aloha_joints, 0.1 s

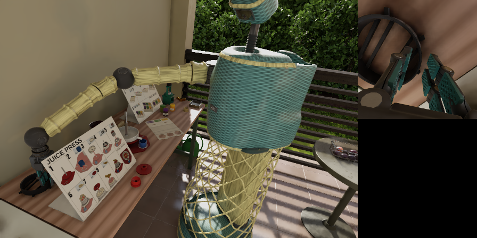R joints 88 14 62 48 108 68 -42, 986 -115 36, 1 1 -100, -96 29 0, 30. Torso joints 724. Base. Camera 783 761 774, -40 -79 -47, -90 42 8
[1.535, 0.248, 1.088, 0.841, 1.891, 1.179, -0.740, 0.27, 0.724, 0.000, 0.000, 0.000]

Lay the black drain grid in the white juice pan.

[1.534, 0.246, 1.089, 0.839, 1.891, 1.179, -0.740, 0.00, 0.724, 0.000, 0.000, 0.000]
